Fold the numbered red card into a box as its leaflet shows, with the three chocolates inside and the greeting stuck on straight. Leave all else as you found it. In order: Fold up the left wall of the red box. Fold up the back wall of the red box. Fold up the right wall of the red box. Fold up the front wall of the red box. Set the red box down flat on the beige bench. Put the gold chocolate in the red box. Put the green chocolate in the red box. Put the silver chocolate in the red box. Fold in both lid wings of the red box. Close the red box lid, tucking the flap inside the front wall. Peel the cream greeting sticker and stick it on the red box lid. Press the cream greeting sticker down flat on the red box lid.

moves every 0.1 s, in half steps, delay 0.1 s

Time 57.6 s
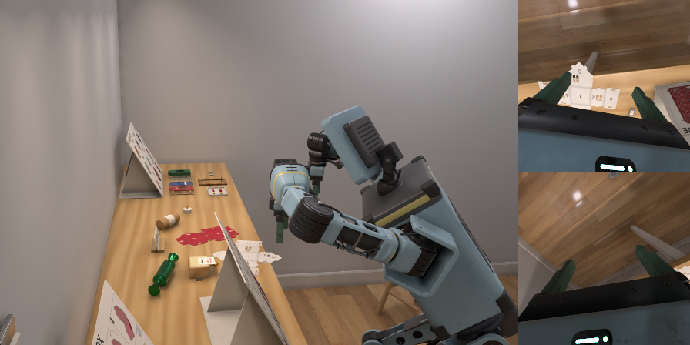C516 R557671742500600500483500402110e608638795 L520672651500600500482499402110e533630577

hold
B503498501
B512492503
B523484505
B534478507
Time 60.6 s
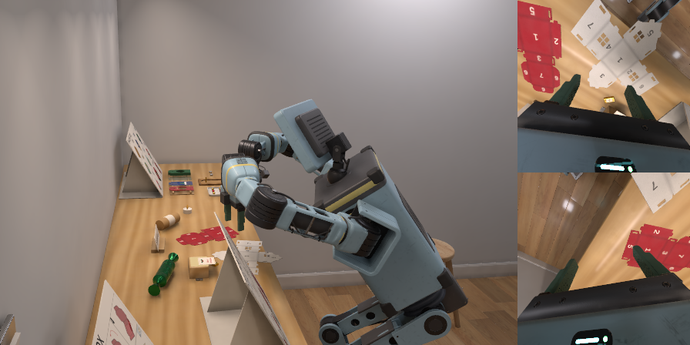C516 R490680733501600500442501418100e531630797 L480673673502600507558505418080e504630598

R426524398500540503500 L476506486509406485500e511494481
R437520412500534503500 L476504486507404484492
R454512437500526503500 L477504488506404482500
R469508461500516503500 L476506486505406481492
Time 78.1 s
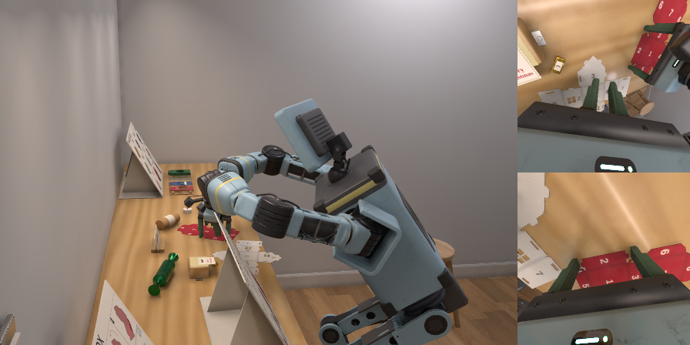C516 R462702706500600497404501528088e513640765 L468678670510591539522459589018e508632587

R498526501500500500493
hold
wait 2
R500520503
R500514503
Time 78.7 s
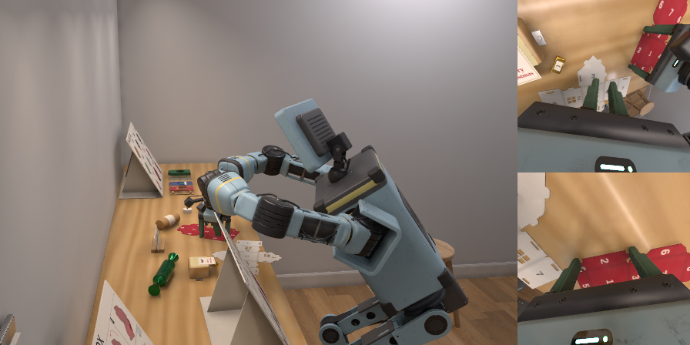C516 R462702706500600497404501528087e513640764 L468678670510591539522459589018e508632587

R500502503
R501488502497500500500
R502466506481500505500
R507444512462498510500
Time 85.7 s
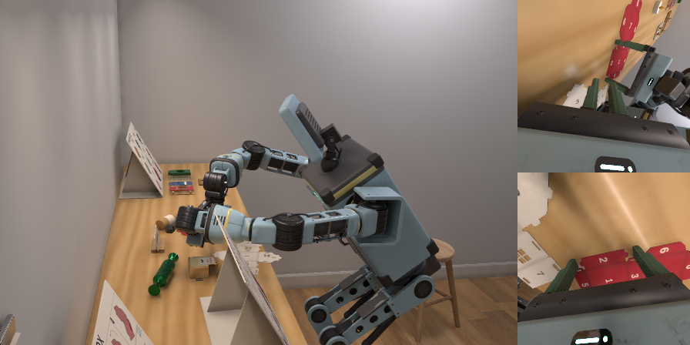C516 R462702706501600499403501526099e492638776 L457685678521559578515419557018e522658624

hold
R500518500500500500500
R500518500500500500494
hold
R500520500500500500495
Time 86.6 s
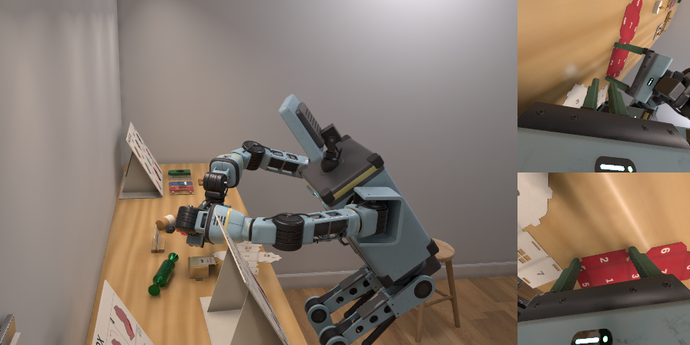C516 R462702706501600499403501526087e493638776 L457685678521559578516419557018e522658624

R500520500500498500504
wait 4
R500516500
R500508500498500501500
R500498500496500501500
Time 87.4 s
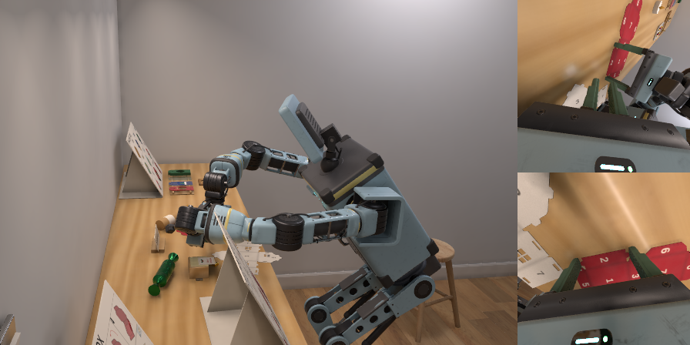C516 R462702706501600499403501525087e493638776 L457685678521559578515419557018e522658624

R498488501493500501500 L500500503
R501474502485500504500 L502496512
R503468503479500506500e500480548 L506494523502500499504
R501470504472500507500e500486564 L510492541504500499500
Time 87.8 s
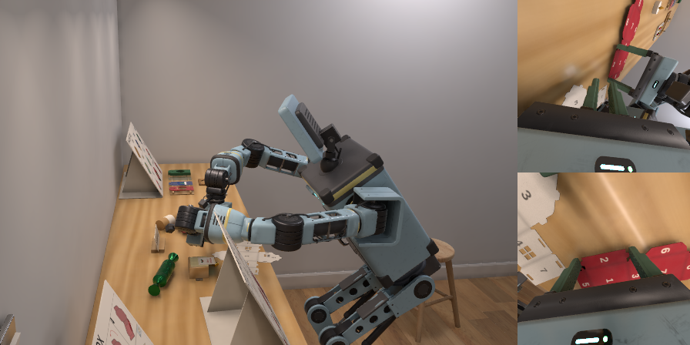C516 R462698706497599489403500525087e492636783 L458685680521558579515419556022e522658624

R501472507468500508500e500492574 L513492554506500498500
R500470510468500508500 L514490563506500498500
R502468509469500507500 L515490567506500498500
R502474509474500506500 L514492563504500499500
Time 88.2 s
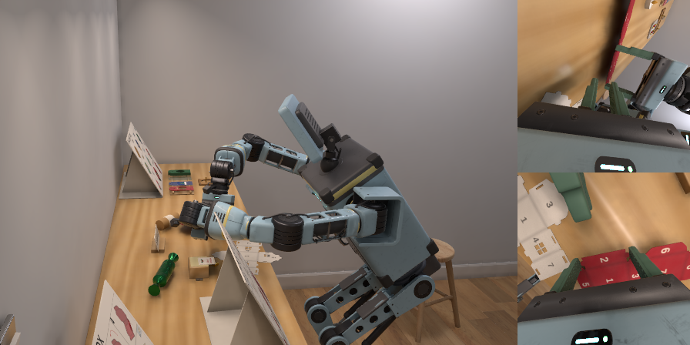C516 R462692707492595468403500525087e493635795 L460683692522555581514416553022e521658624

R502482506480500503500 L514494556503500500500
R501492504 L512502544503500500500
L509512534e498500504
R500500500500498500500 L508516529
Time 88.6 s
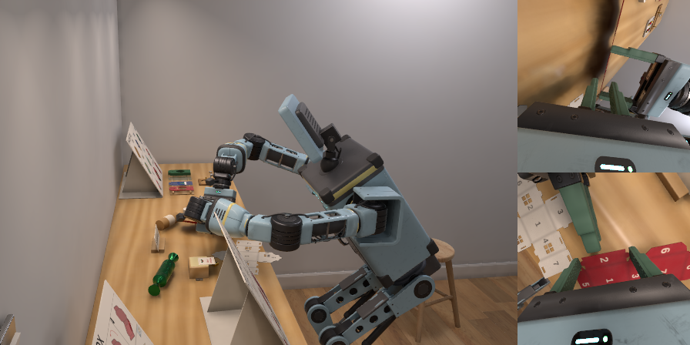C516 R463689709490590457403501525087e493636805 L463683703522553582514415551022e521659625

L508514532500500500494
R500500500 L508514529
L506512521
L502506509
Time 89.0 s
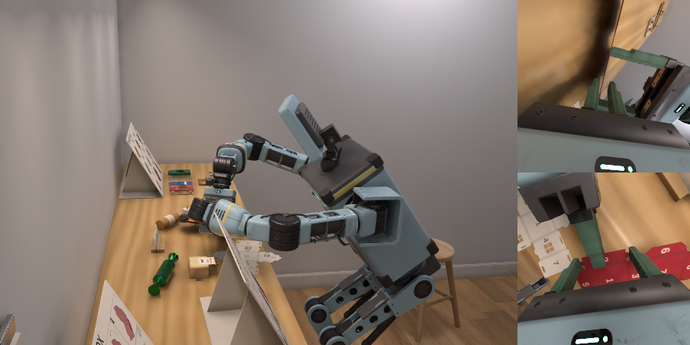C516 R463689709490590457403501524087e493636805 L465686710522553582514415551016e520659627

L501502502500498500484
L500500500
hold
hold
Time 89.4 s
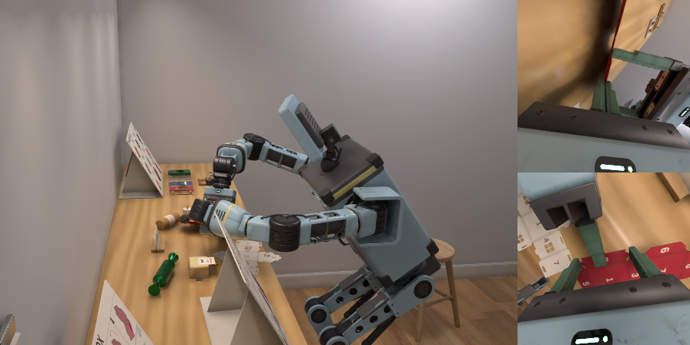C516 R463688709490590457403501524087e493636805 L465687710522553582513415552000e520660627

R500502500500502500510
R499502498500502500503
R500498503500500500509
R506482521
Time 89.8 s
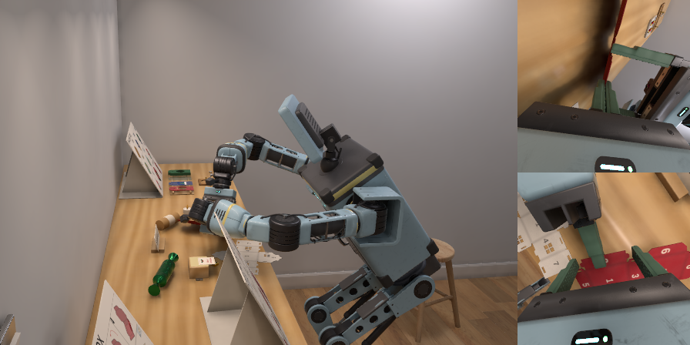C516 R463688709490590457403501525100e493636805 L465686710522553582513415552000e520660627

R510464538498500501500
R510464548488502504500 L499504498494500502500
R507474553477504506488 L500510497484502505500
R504484556466504509500 L499516496472502507500
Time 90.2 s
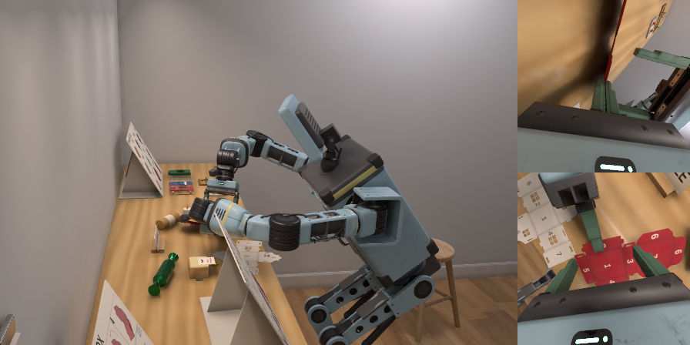C516 R465682718486585450404500526096e498636819 L465687710521558579515419556000e519658627

R502492557463504512480 L499520496463500509500
R496506562465508510500e547542601 L499524496450500514500
R487518564469510509477 L499526496438500516500
R480528562478508508500 L497528497434500517500
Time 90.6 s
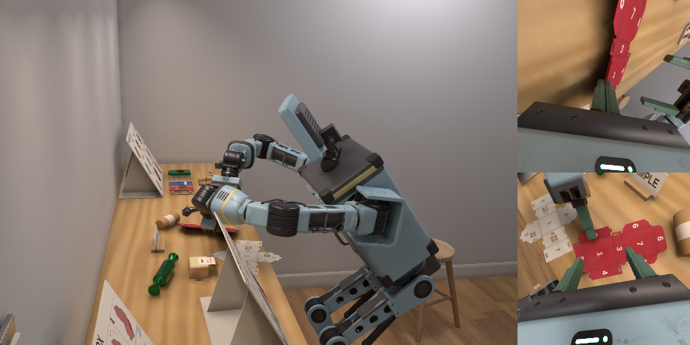C516 R464681730478570432405500531069e505643836 L465692709516580558521440577000e519650631

R474534554484508505468 L497528497437500517500
R470530539490504503500 L500524497447502514500
R467526529496500501481 L502518499460502511500
R463520522 L500514500469500509500
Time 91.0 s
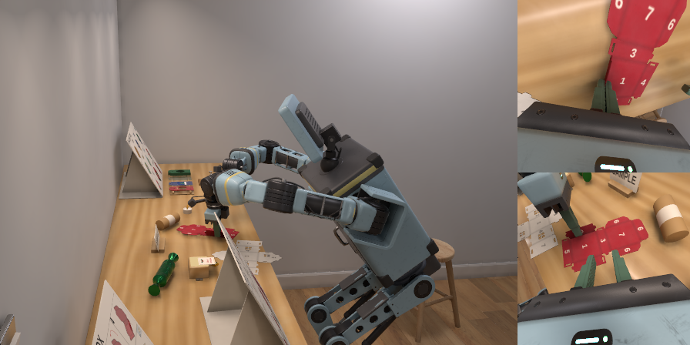C516 R459688741472561426406500535023e512651847 L464697708505598519526480595000e517637643

R465518518500500500490 L500512500474500506500
R473514514 L500514500480500503500
R479510509502502499490 L500516500487500503500
hold
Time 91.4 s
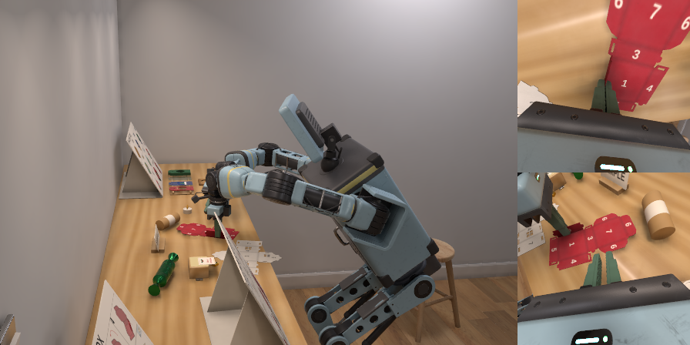C516 R452692744472562426406500535000e512655847 L464698708499600500526500597000e516632652

R496504501500500500500
hold
hold
hold
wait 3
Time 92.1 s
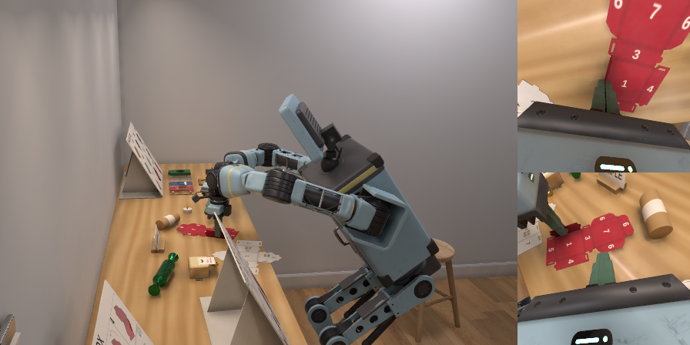C516 R452692745472562426406500535000e512655847 L464698708499600500526500597000e516632653

hold
R496502498
hold
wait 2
R496504501 L500510497503500510500e507486487
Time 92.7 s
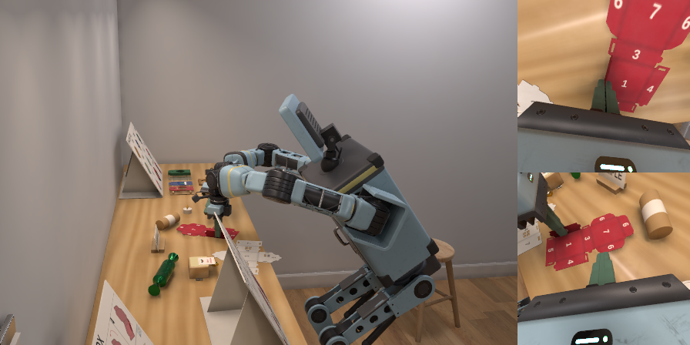C516 R451692744472562426406500535000e511655847 L464698708499600500526500597000e516632653

R491508502 L502504499508500522500
R487510503 L503498497510500535500
R484512503500502500500 L503492497511500542500e529470443
R487514503 L504490499512502537500e522490444
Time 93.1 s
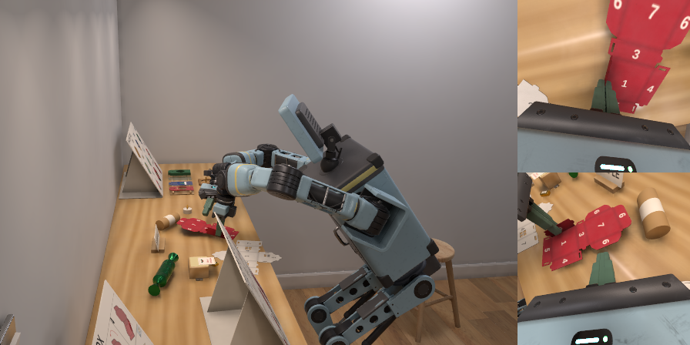C516 R449694745472562426406500535000e511656847 L465696708479598504525501597000e520626647

R490512500 L504490502510502528500e514506453
R490506488e489492486 L503494500507500518500
R489502473e480488475
R485500456
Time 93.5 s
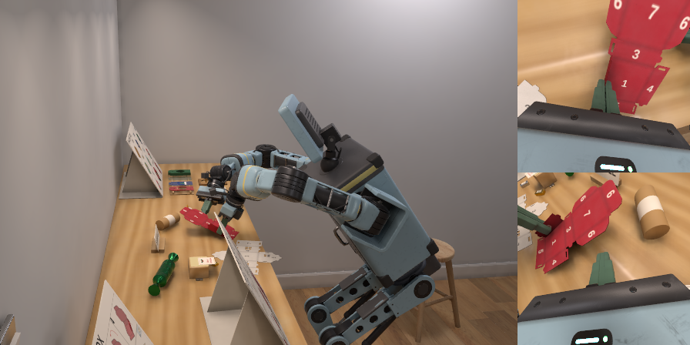C516 R447695742472561426407500536000e508655844 L466694708462592510526500597000e523624638

R483506447
R487502452
R491500463 L498500501500500497500
R497498480 L498504501497500490500e490522503
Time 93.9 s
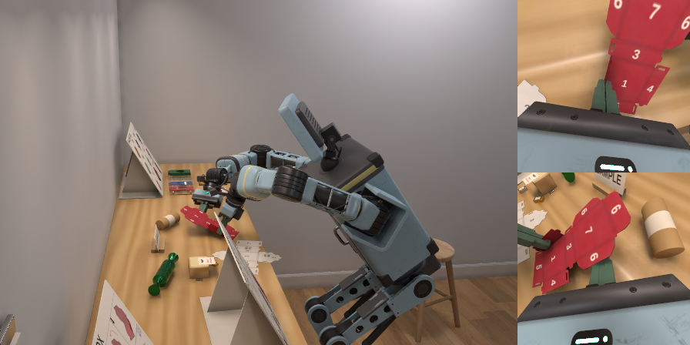C516 R444696733472562426407500536000e503655837 L466695708462592510526500597000e523625638

R502500490 L497508500492500478500
R509502495 L494514499490500465500
R515500496 L494514502489500458500
R517500496 L497514503489500460500
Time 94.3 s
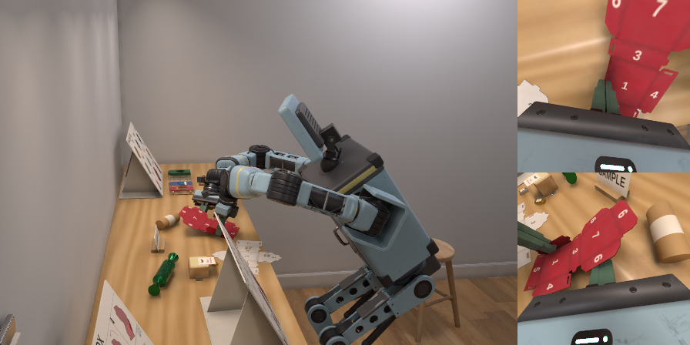C516 R445696731472562426407500536000e502655835 L465696708482598505526500597000e519630642

R518500493 L498512501492500471500
R521502494 L500508500496500485500
R525504493 L500506500499500496500
R525508493e504490505
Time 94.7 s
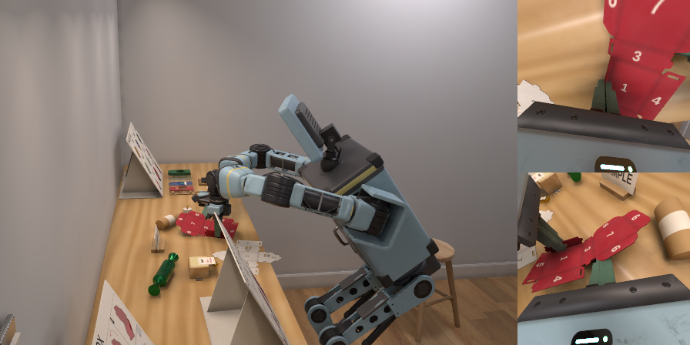C516 R449696730472561426407500536000e503654836 L464697708500600500526500597000e515635651

R523508494
R521506494
R518506493
R515506493
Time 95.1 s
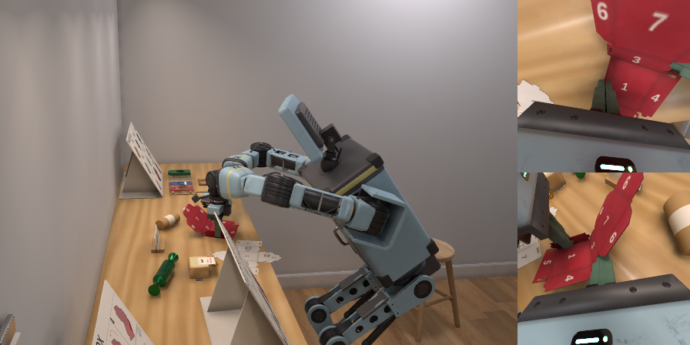C516 R454697729471561426407500536000e503653837 L465698708500600500527500596000e515635651

R514504492
hold
R508504494
hold
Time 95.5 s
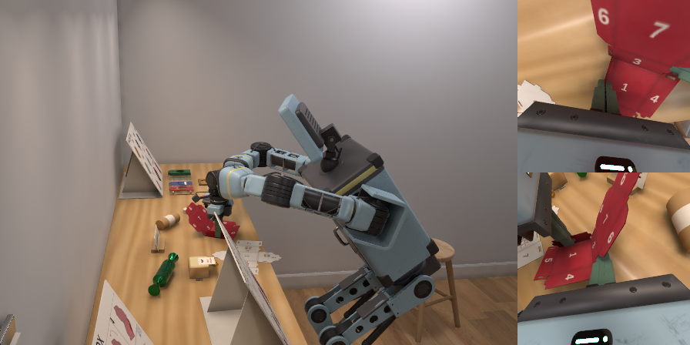C516 R455697728471561426407500536000e504652837 L465698708500600499528501596001e515635651

hold
R502504496
R497502497
R490500500
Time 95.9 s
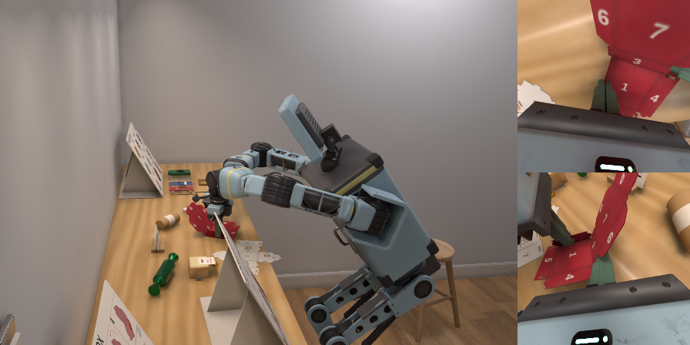C516 R455698729472561426407500536000e504653837 L465698708500600499528500596000e515635651

R484500503
R484500505
R487498506
hold
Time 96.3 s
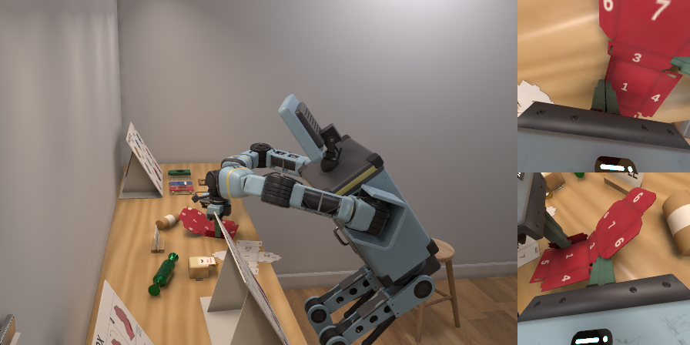C516 R452698729472561426407500536000e503653837 L465698708500600500526500596000e515635651

L499504498500500500510
L499506498
L499506498
L500508500
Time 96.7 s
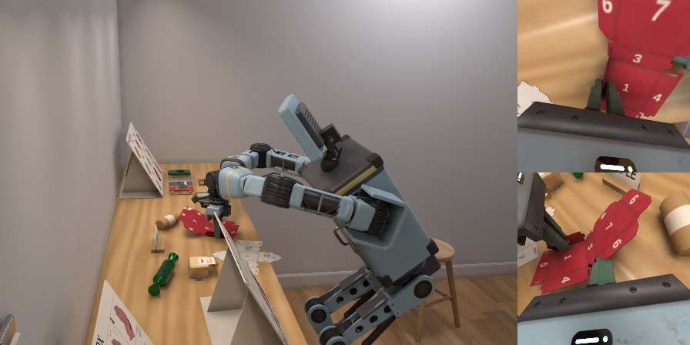C516 R451697730472561426407500536000e503654837 L464698708501600500527500596010e515635651

L500508500
L500508500
R499500498
L499506498498500501503
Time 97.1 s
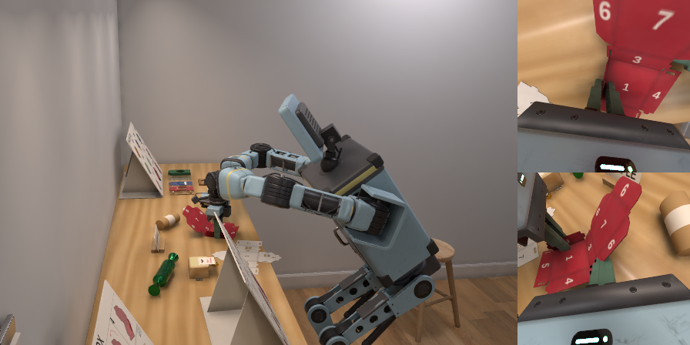C516 R451697730472561426407500536000e503654837 L465699708500600500526500596010e515636651

L499506498498500501503
L500506500500500500495
hold
hold
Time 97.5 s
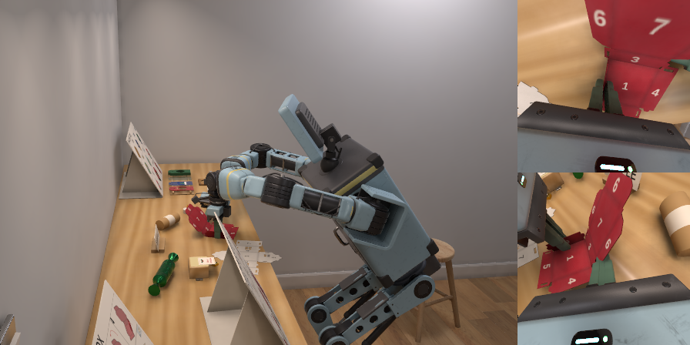C516 R451697730472561426407500536000e503654837 L464699708500600500526500597006e515636651

L500504500498500501494
hold
hold
L500506500500500500500
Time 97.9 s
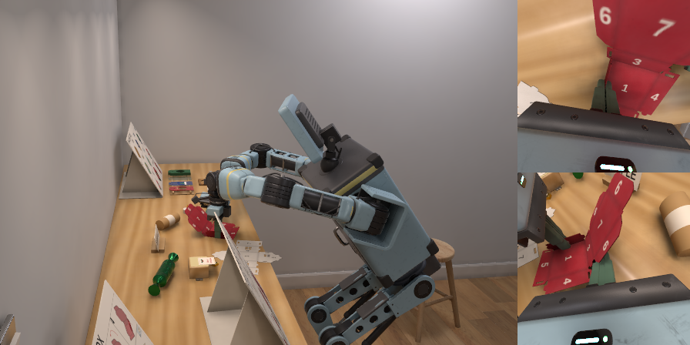C516 R451697729472561426407500536000e503654837 L464699708500600500526500597000e515635651

hold
hold
R491500502
R483498504
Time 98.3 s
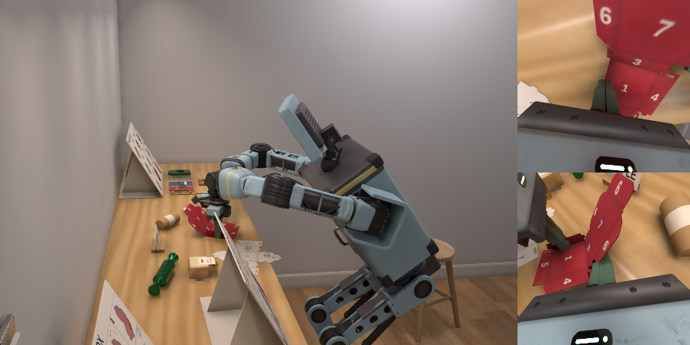C516 R451697730472561426407500536000e503654837 L464699708500600500526500597000e515636651

R474496506
R469496507
R471496505
R480498503500498500500
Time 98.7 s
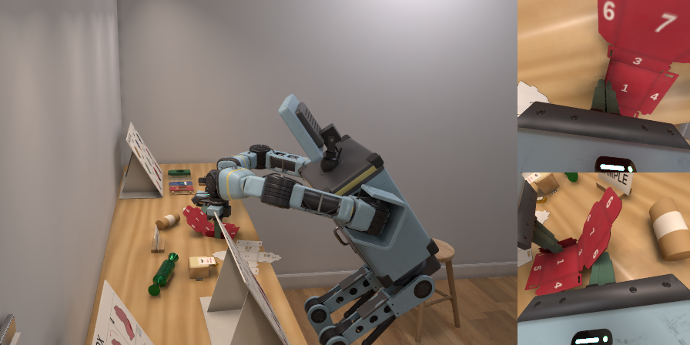C516 R445697731472562426407500536000e502655835 L464699708500600500525500597000e515636651

R490498503
L500506500500502500512
L500508500
L500510500
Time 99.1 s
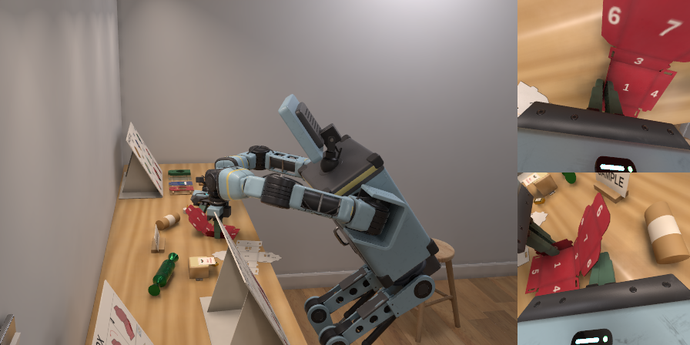C516 R443696731472561426406500535000e502656835 L464699708500600500526500597012e515636651

L500510500
L500514500
hold
L500514500497500500496
hold
